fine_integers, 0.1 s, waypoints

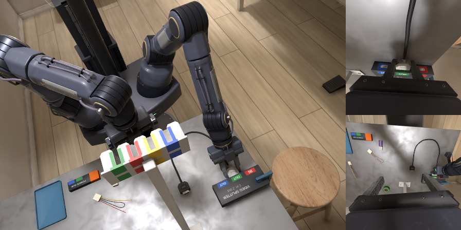R 442 -58 302, 0 0 -100, 0 100 0, 110. L 565 178 21, 50 -8 -86, 15 99 0, 39. Camera 860 -68 961, -55 17 -82, 50 85 -16
44236,-5812,30199,-5,-31389,17,11000,56468,17789,2099,1964,26064,-561,3900

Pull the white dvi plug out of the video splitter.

44159,-5773,30255,-2,-31406,11,11000,55420,17918,2102,1894,26127,-504,2932
